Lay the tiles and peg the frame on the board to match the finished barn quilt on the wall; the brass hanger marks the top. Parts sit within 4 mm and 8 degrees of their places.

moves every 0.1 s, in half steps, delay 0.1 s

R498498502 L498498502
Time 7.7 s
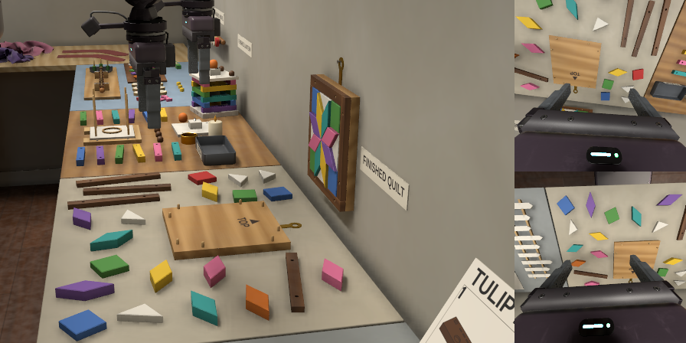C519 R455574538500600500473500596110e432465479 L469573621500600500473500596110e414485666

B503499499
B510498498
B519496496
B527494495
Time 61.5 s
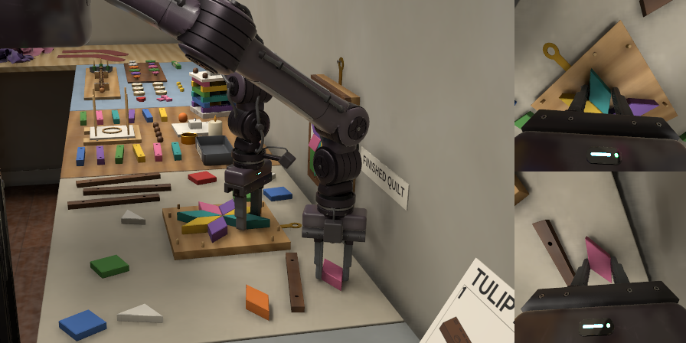C519 R535648539500600500599500483037e484534506 L496644590500600500447500415044e464528639

R498492502 L498494502
R498486502500500500500 L498486502
R498470502 L497474503
R494458501 L497464505500500500510
R488450508500498500500 L496460518500504500500
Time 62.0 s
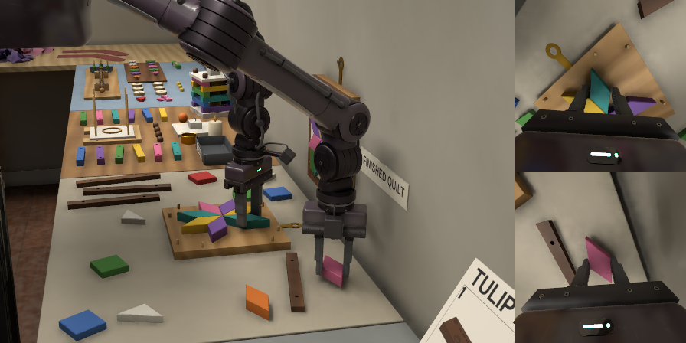C519 R535645539500600500599500483037e485533504 L497641590500600500447500415044e465526640

R478450516500494500500 L494462536500510500500
R467460528500490500500 L493478560500514500500
R459474538500488500500 L493494578500516500500
R451488545500488500500 L492500590500516500500
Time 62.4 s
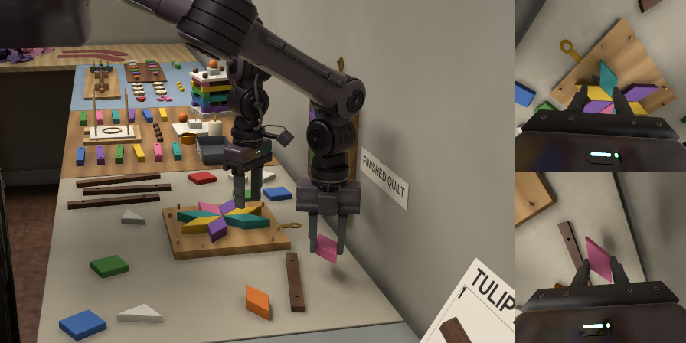C519 R530635543500600500599500489037e485527497 L496634600500600500440500420054e464519652

R448494548500486500500 L491498598500518500500
R446498548500486502500 L491498598500518500500e473494568
R445498547500488502500 L492498601500516500500e466498568
R445500547500488500500 L490500600500516500500e461502567
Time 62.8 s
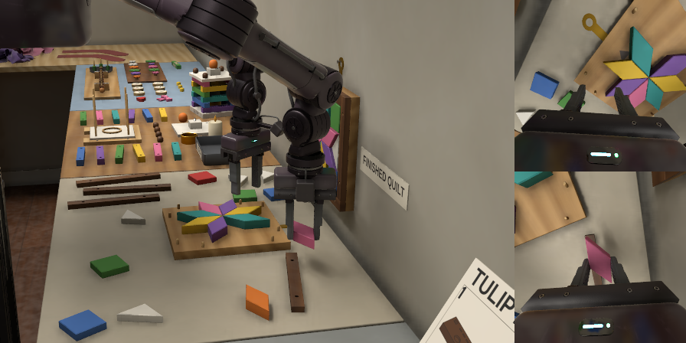C519 R521634552500600500600500498037e485528498 L495634618500600500431500427054e460516664

R446500548500488500500 L492498601500518500500e462496559
R446498548500488500500 L490500600500518500500e462498553
R447498546500488500500 L492498601500516500500e458500550
R447498546500488500500 L490498600500516500500
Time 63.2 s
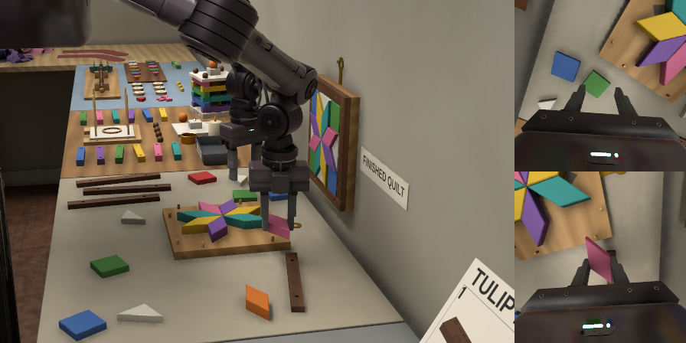C519 R509634563500600500600500507037e485530502 L493634640500600500422500437054e451515678

R447498546500488500500 L493498597500516500500e466496535
R452500543500488500500 L493504589500516500500e472506527
R457502536500488500500 L491512580500516500500e475508519
R467506528500488500500 L495514560500514500500
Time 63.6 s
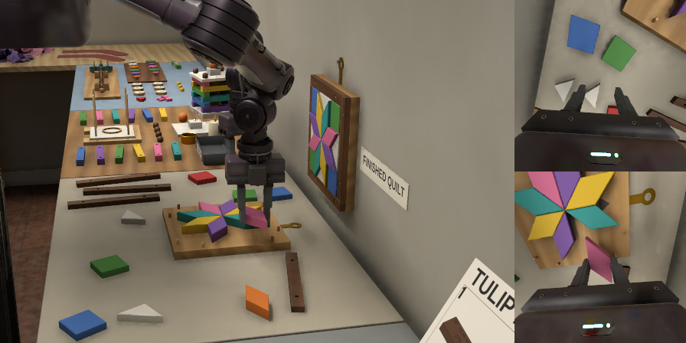C519 R498634573500600500599500516037e486532507 L492635662500600500415500447054e442515687

R478512518500492500500 L496514538502512500500
R488512508500496500500 L496510518
L499504506
R498500498 L498500500
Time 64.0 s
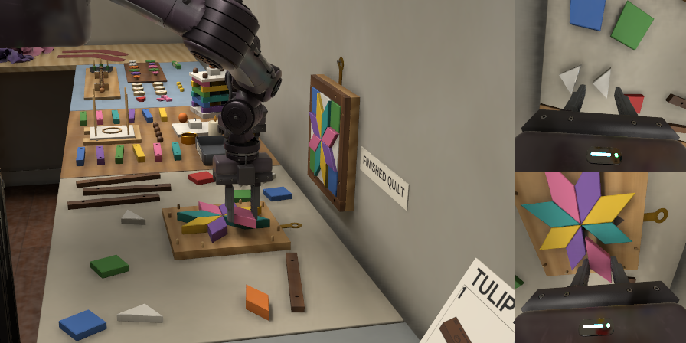C519 R493637578500600499597500523037e486534512 L491638672500600500411500455054e440516689

hold
hold
hold
hold
hold
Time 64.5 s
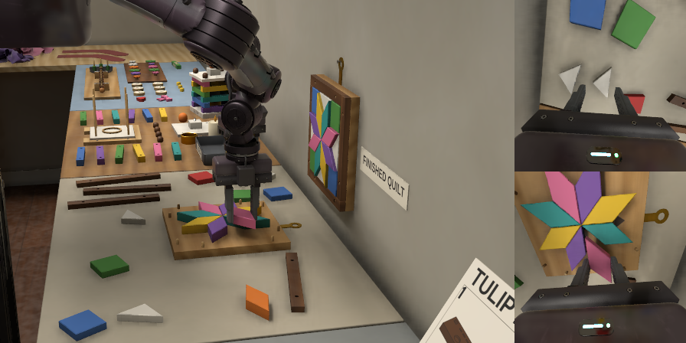C519 R493637578500600500597500522037e486534512 L491638672500600500411500454054e440516689

R499500494 L499496496
L499496494
hold
hold
L498498500
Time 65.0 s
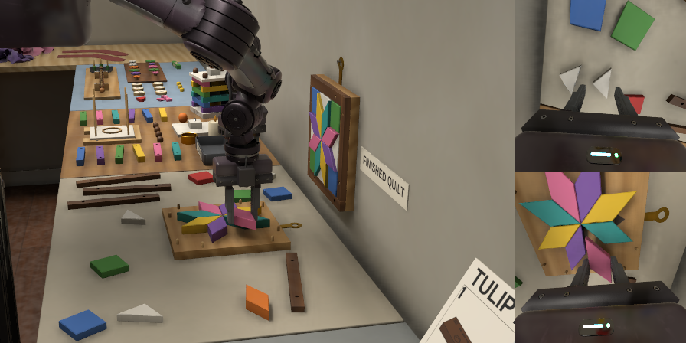C519 R493637577500600500597500522037e486534512 L491638672500600500411500454054e441516689

L498500500
R498508500 L496514499
R498518500 L494528499
R498524498 L496536499
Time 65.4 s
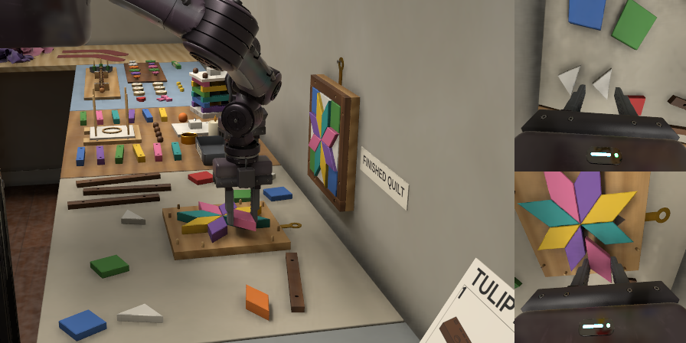C519 R493638578500600499597500522037e486535512 L491640672500600500411500454054e441516688

R498524498 L498536498
R498518498 L498526498
R498510500 L498514498500500498478
R498506498
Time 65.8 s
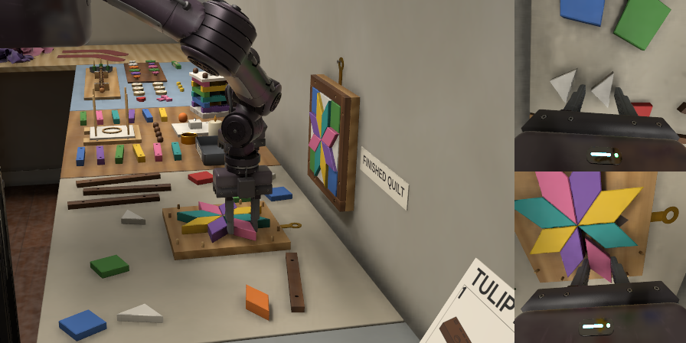C519 R494643578500600500597500522037e485537513 L491647672500600500411500455054e442521685

R497502497500500500510 L498500500
R497500497502500500507
R498502498 L498500498
hold
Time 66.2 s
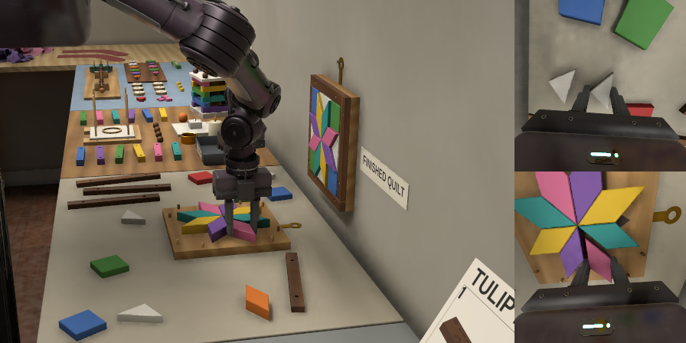C519 R493644578500600500597500522047e484537513 L491648672500600500411500454037e442522685

hold
R498498500 L498498498500500500494
hold
L498494498
L498488498
R498492498 L498474498
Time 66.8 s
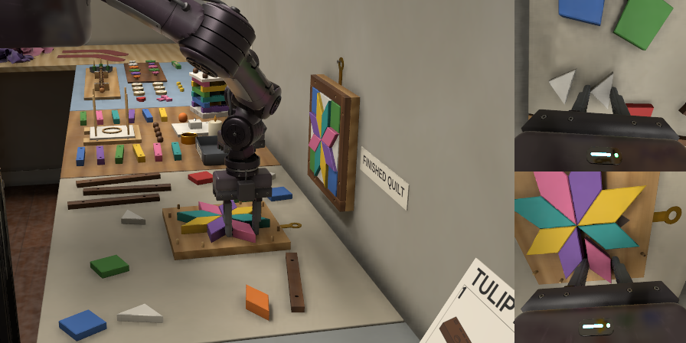C519 R493644578500600500597500522044e484537513 L491648672500600500411500455037e442522685

R498486498 L497460497
R498476498 L497450493500492500500
R499470496500498498460 L501450488500480500500
R507476485500486498460 L502460480500472500500
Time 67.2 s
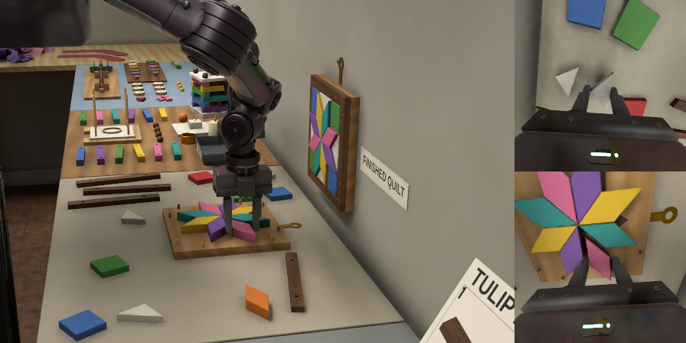C519 R493641578500600500597500522044e485536512 L491640671501600500412501452037e440517689

R521488470500472500460 L504472472500466500500
R530496457500466502500 L505484468500462502500
R535498452500464500465 L506494464500462502500
R530502455500466500500 L508500463500464500500
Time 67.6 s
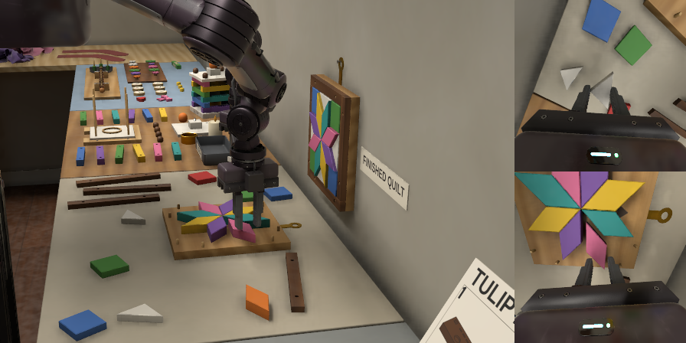C519 R497638572500600500592500539021e486532508 L492634666500600500427500432037e440516689

R522504466500470500500 L506500464500464500500
R511508480500482500500 L503498466500464500500
R501514494500494498500 L504498464500464498500
R496514501 L506498464500464498500
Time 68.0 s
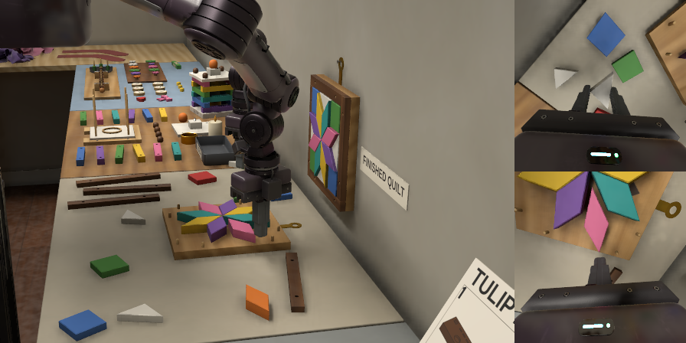C519 R503639565500600500582500558000e487529504 L494634659500600500449500414037e442519687

R493508505 L505498466500462500500
R489502512 L506498464500462500500
R484500519 L506498464500464500500
R484500519 L506500464500464500500
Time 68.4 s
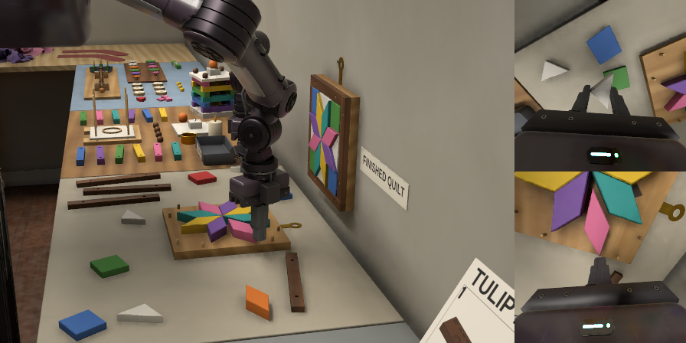C519 R501641567500600500581500558000e486531507 L496634650500600500479500402037e444523683

R486500515 L506500464500462500500
R492498510 L505498466500462500500
R495496505 L503498466500464500500
R498488498 L506498464500464500500
